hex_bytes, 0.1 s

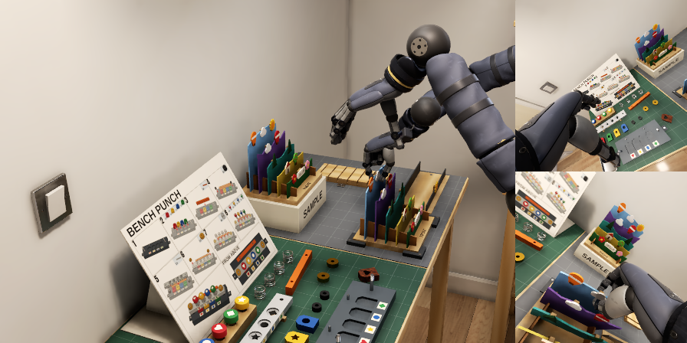R 281 771 1572, -4 100 2, -89 -4 45, 4, tips 15 34 124, 15 61 125, 7 45 63, -10 43 56, -22 42 51. L 194 498 1178, 0 100 0, 89 0 -45, 96, tips 15 12 123, 21 -106 124, 4 -106 125, -13 -107 122, -28 -104 102. Base. Camera 929, -2 43 90, 100 4 0

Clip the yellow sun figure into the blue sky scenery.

7E47FD7A8800800800E798008008008008008008008007F380080D8008007F380D800800800800800800000800800800800800800800800800800800800800800800800800800
